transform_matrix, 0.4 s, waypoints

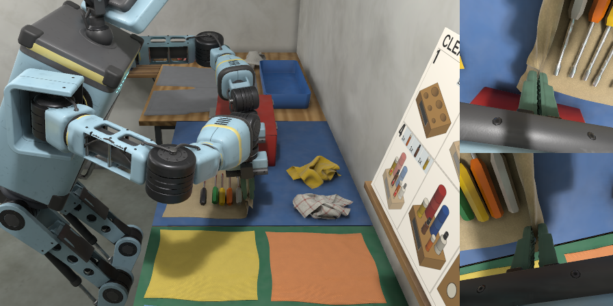R 520 -160 58, 8 -1 -100, 100 1 8, 7. L 525 19 59, 6 0 -100, -100 1 -6, 2. Base. Camera 473 -1208 769, 0 87 -48, 100 0 0
right matrix: -0.013 0.997 0.076 0.520 1.000 0.013 -0.008 -0.160 -0.009 0.076 -0.997 0.058; gripper: 0.007
left matrix: -0.011 -0.998 0.062 0.525 -1.000 0.010 -0.005 0.019 0.004 -0.062 -0.998 0.059; gripper: 0.002
base: 0.000 0.000 0.000

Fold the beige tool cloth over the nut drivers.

right matrix: -0.014 0.997 0.078 0.494 1.000 0.015 -0.007 -0.160 -0.008 0.078 -0.997 0.067
left matrix: -0.010 -0.998 0.063 0.498 -1.000 0.010 -0.004 0.020 0.004 -0.063 -0.998 0.068; gripper: 0.000
